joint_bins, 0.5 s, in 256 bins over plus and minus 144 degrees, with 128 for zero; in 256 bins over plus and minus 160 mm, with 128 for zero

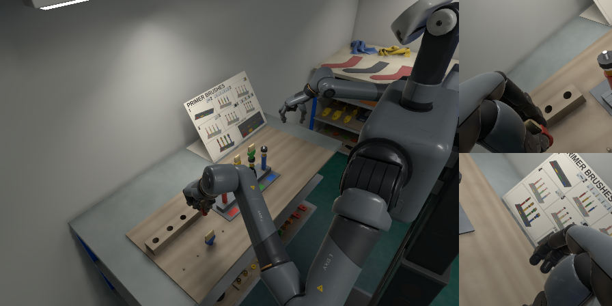R joints -11 64 0 133 54 -63 17, 475 -311 174, 1 0 -100, 94 35 0, 55, tips 16 10 124, 27 82 124, 6 82 124, -13 40 67. L joints -4 49 -4 135 36 -79 28, 486 290 183, 0 -1 -100, -99 11 0, 7, tips 17 -33 123, 24 -56 125, 6 -57 124, -13 -41 60. Torso joints 750. Camera 38 711 875, 48 -61 -63, -81 -58 -6

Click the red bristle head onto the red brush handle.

128 128 128 128 128 128 128 146 128 128 128 128 128 128 128 128 128 128 128 128 146 123 111 127 121 118 140 0 128 128 128 128 128 128 128 128 128 128 127 126 128
